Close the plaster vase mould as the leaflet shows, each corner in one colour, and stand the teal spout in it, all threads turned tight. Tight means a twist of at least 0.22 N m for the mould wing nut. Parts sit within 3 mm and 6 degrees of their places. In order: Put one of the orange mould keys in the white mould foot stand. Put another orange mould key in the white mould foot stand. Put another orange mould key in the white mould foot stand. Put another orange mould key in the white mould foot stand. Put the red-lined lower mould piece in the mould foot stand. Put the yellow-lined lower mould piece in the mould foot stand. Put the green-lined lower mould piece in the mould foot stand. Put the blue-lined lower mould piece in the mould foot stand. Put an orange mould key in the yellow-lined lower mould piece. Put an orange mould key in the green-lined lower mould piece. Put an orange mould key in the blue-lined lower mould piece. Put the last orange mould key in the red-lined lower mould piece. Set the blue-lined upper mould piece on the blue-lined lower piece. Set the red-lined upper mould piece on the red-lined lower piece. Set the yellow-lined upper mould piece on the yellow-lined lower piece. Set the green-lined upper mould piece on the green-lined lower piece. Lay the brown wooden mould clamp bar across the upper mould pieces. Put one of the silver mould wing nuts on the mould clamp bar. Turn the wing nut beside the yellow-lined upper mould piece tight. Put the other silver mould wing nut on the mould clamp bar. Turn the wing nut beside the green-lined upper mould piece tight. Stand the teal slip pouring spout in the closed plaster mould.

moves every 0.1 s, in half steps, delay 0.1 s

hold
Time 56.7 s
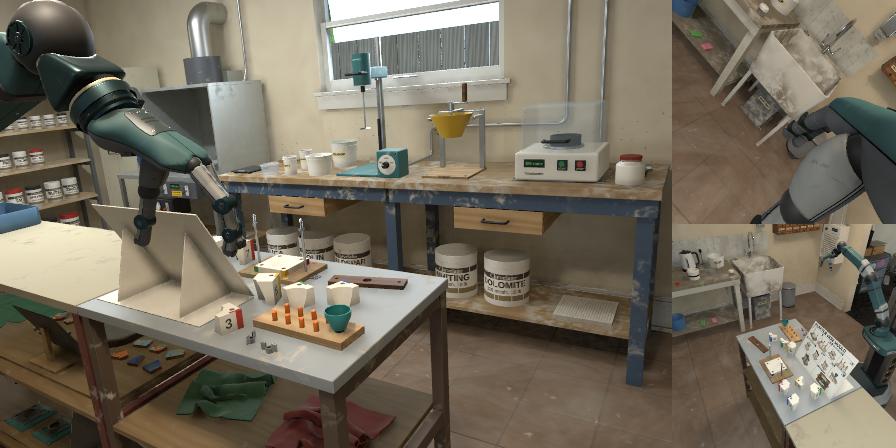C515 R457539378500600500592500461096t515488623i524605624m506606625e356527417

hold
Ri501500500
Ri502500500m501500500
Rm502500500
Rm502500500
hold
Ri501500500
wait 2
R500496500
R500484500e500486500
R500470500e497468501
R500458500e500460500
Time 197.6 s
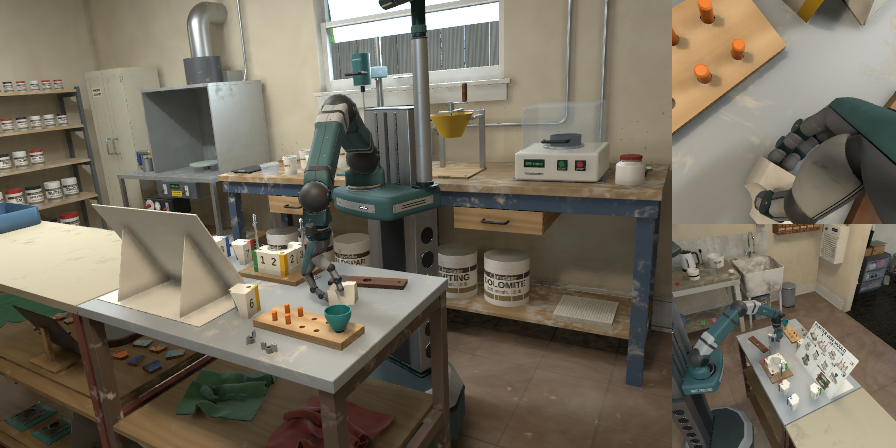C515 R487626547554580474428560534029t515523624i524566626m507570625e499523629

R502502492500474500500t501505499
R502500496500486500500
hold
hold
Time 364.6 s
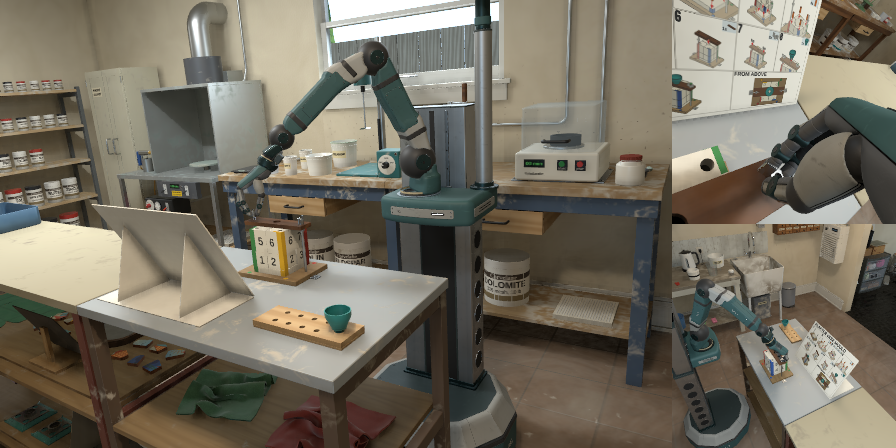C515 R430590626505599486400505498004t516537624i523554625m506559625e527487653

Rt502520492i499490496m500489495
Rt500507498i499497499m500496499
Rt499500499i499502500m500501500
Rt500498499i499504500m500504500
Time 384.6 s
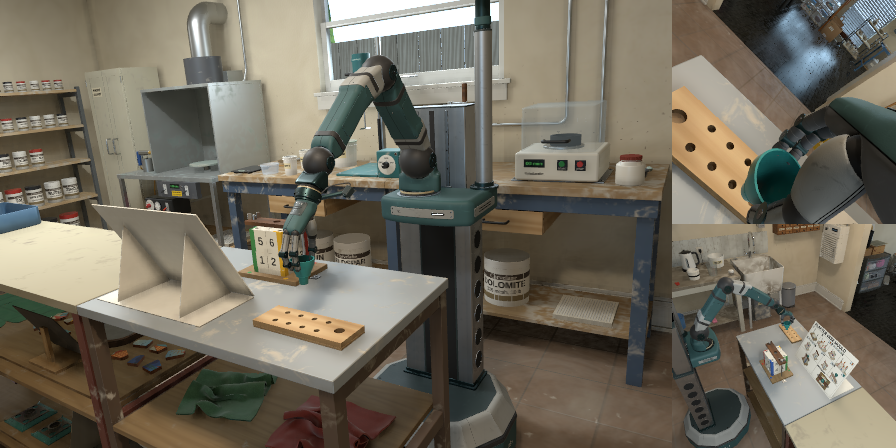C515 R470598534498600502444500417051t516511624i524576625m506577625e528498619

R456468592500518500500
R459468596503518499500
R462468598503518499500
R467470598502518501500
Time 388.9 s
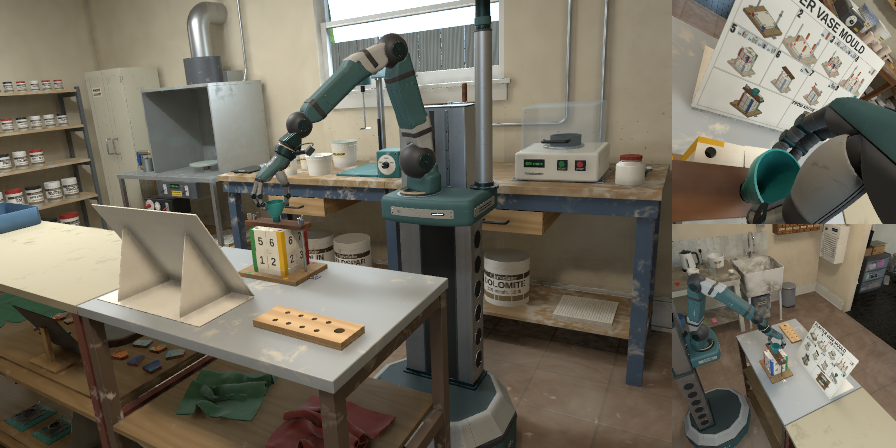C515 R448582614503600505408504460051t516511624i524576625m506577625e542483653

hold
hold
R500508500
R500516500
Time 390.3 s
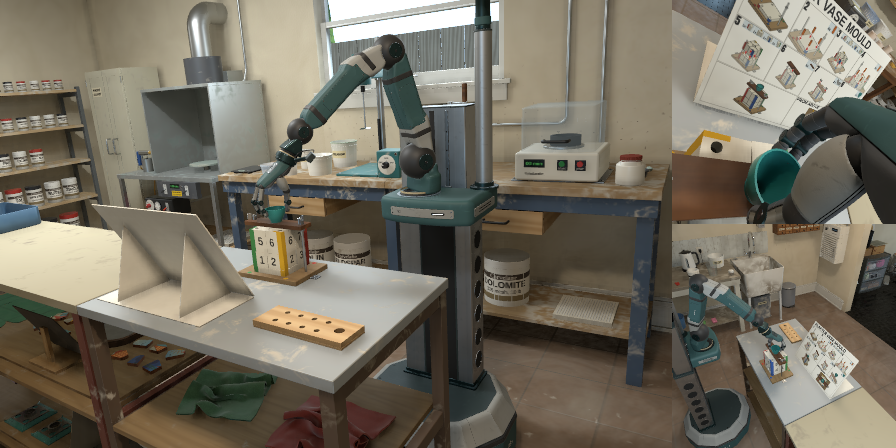C515 R448587614503600505408504460052t515510624i524576625m506578625e539484653

Rt500496500i500505500m500505500
Rt500492500i500512500m500511500
Rt500496500m500509500
Rt500499500
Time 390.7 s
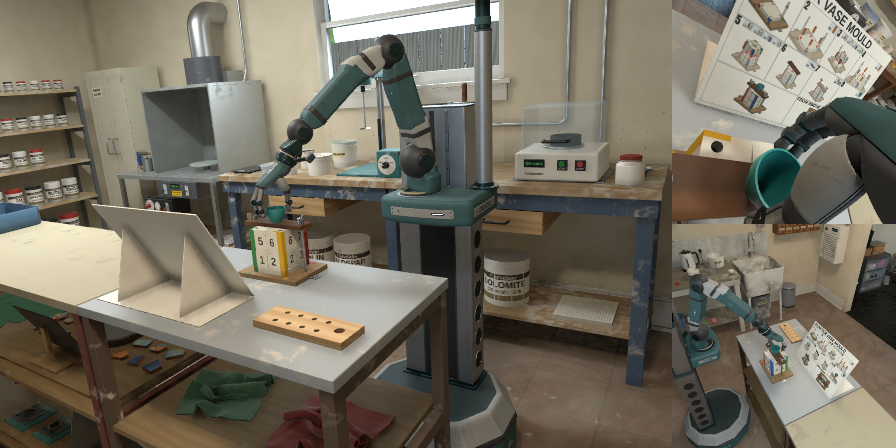C515 R448587614503600505408504460067t515504625i524585625m506586625e539484653

Ri499502500
hold
R500498500
R500482500
R500462500
R505454503501500498500
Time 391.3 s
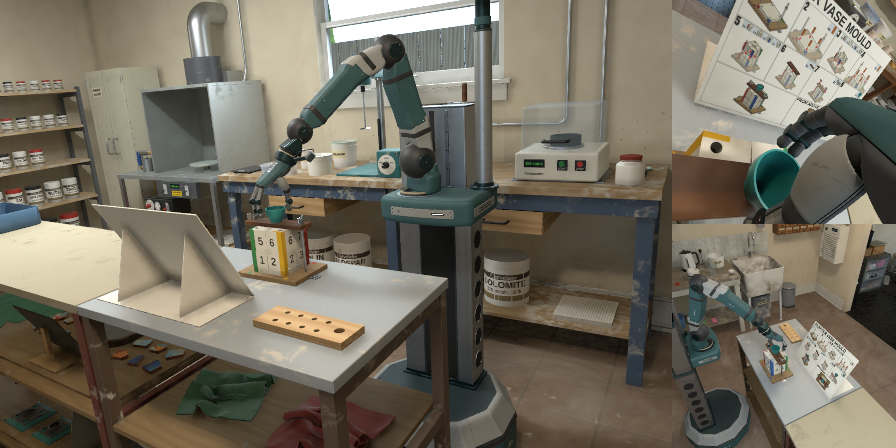C515 R447586614503600505408504460070t515504624i524589625m506589625e540483653

R513454505502500496500
R535454515503502490500
R561454526504504484500
R575454534505504482500
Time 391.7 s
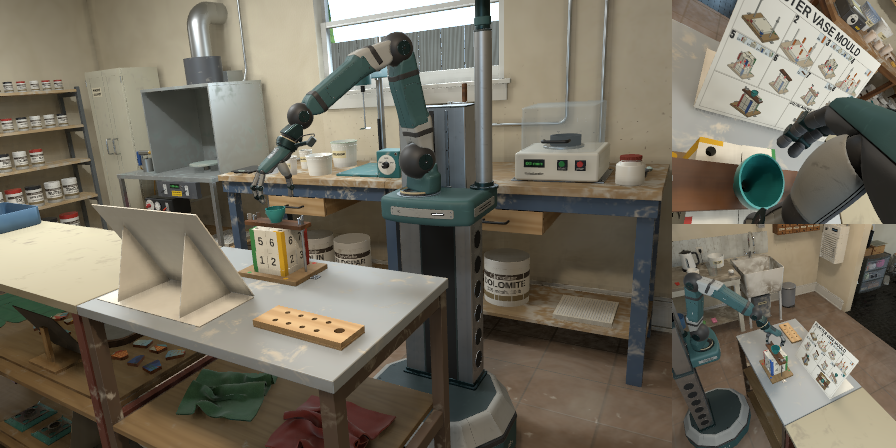C515 R451576616506600506408508461070t515504624i524589625m506589625e547482656

R581454535506504481500
R581458535507504479500
R578464533506504481500
R557482524504504484500
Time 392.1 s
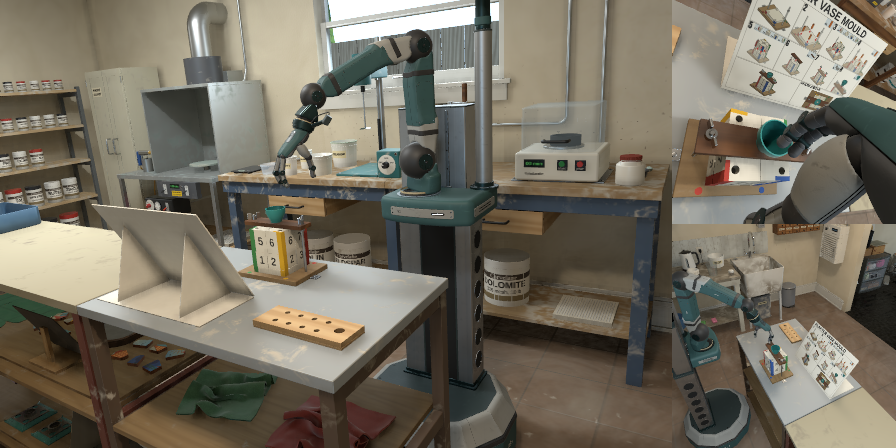C515 R469566623519598509409521464070t515504624i524589625m506589625e563481662

R534502516504502489500
R516510509
hold
R502500501
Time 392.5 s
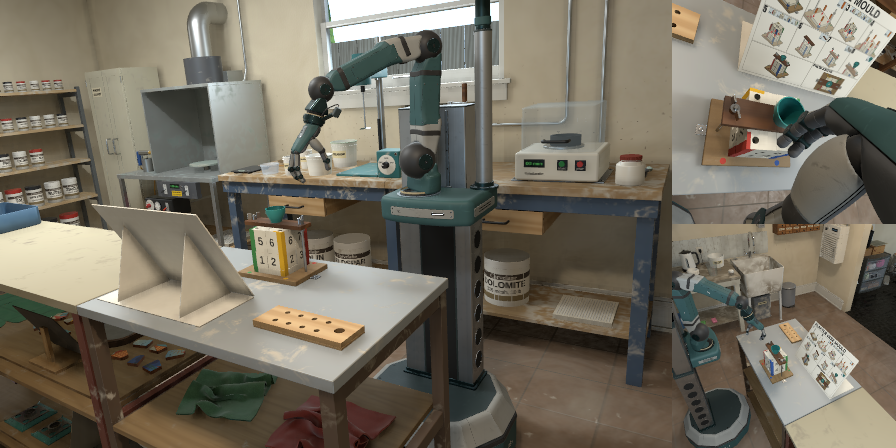C515 R478564627527596511411529466070t515504624i524589625m506589625e569482664

hold
hold
hold
hold
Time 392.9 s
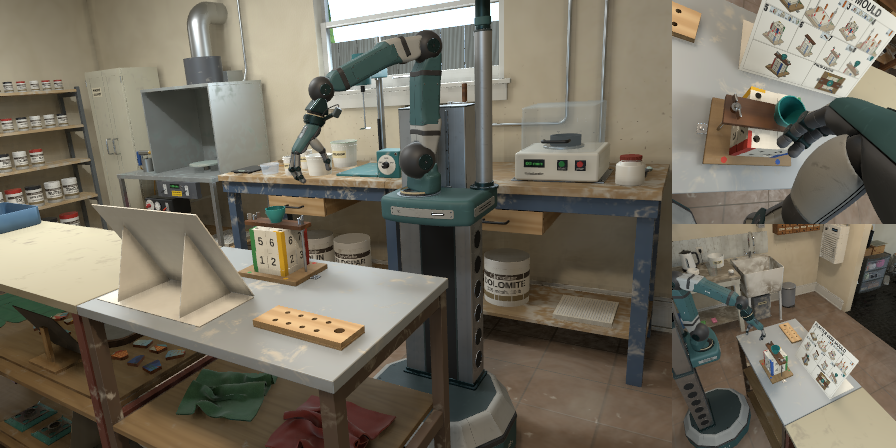C515 R478564627527596511411529466070t515504624i524589625m506589625e569482664

hold
hold
hold
hold
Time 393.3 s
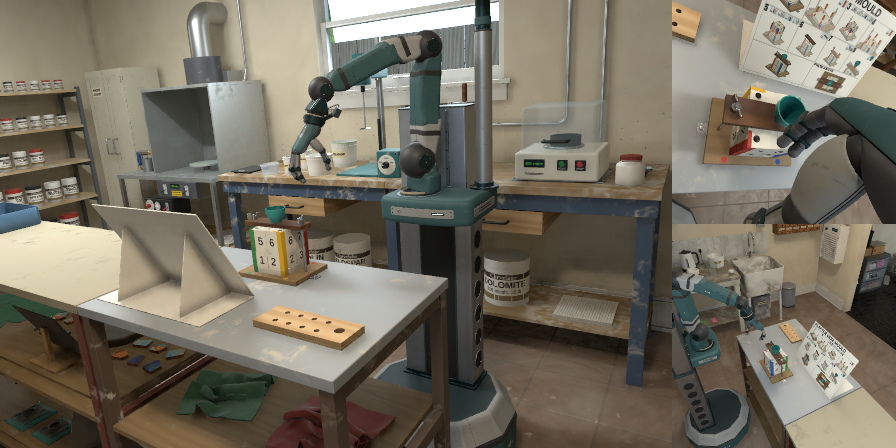C515 R478564627527596511411529466070t515504624i524589625m506589625e569482664

done
